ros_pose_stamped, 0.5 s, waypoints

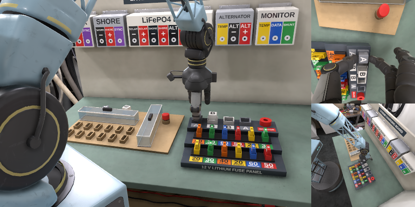R 696 138 92, 5 4 -100, 85 51 6, 27, tips 0 -26 174, 30 95 176, 0 24 177, -30 95 176. Camera -12 -388 527, 63 66 -41, 70 -71 -6
pose: {position: {x: 0.6963, y: 0.1378, z: 0.0918}, orientation: {x: 0.492, y: 0.870, z: 0.029, w: 0.015}}
gripper: {position: 0.0267}
thumb: {thumb_x: 0.0000, thumb_y: -0.0258, thumb_z: 0.1740}
index: {index_x: 0.0303, index_y: 0.0950, index_z: 0.1761}
middle: {middle_x: 0.0000, middle_y: 0.0242, middle_z: 0.1770}
ring: {ring_x: -0.0303, ring_y: 0.0949, ring_z: 0.1761}

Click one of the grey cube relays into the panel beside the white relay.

pose: {position: {x: 0.6914, y: 0.1558, z: 0.1131}, orientation: {x: 0.510, y: 0.859, z: 0.028, w: 0.016}}
gripper: {position: 0.0240}
thumb: {thumb_x: 0.0000, thumb_y: -0.0250, thumb_z: 0.1740}
index: {index_x: 0.0303, index_y: 0.0956, index_z: 0.1763}
middle: {middle_x: 0.0000, middle_y: 0.0222, middle_z: 0.1763}
ring: {ring_x: -0.0303, ring_y: 0.0948, ring_z: 0.1761}
